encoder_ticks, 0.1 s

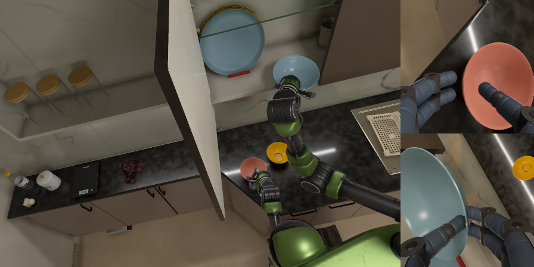R joints -48 72 88 -73 -95 -157, 611 82 683, 58 -27 -77, -67 39 -63, 0, tips 0 -9 145, 12 5 145, -12 4 146. L joints -5 -13 120 -7 -46 160, 525 244 103, 40 30 -86, 90 -33 30, 26, tips 0 22 146, 12 -21 147, -12 -21 147. Torso joints 702. Base. Camera -32 356 1474, 56 8 -83, -12 -98 -18
1505,2866,3045,1220,968,259,0,0,-9,145,12,5,145,-12,4,146,1996,1901,3416,1965,1527,3874,26,0,22,146,12,-21,147,-12,-21,147,702,0,0,2048

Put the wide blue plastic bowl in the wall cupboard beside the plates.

1566,2894,2932,1279,1054,294,0,0,9,136,12,-8,139,-12,-13,137,1996,1901,3416,1965,1527,3873,26,0,22,146,12,-21,147,-12,-21,147,702,0,0,2048
